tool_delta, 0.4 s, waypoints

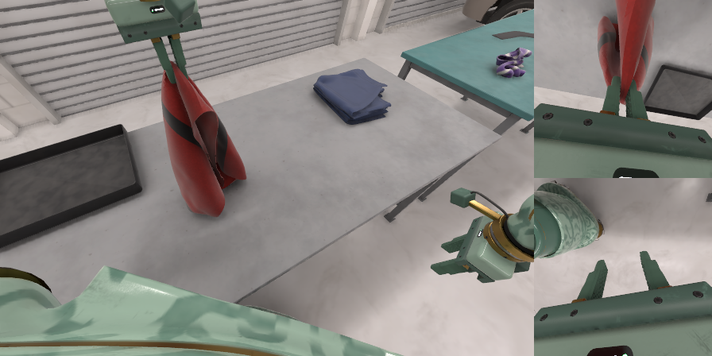R 369 447 118, -7 100 6, 71 1 71, 50. L -163 196 374, -7 99 12, -87 0 -49, 10. Base. Head 14 54. Camera 1378, 0 81 58, 100 0 0

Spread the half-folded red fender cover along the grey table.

R500500500 L446502497500499500495
